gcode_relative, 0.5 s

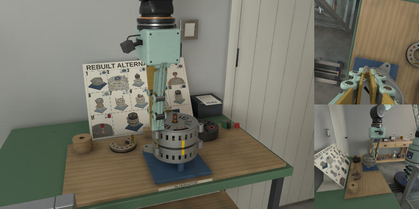R 847 337 185, 0 1 -100, 100 5 0, 11. Camera 245 492 470, 90 -23 -36, -26 -97 -2

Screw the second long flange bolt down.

G91 G1 X0.1 Y-0.2 Z-0.1 A-0.1 B0.3 C-44.5 S0.0
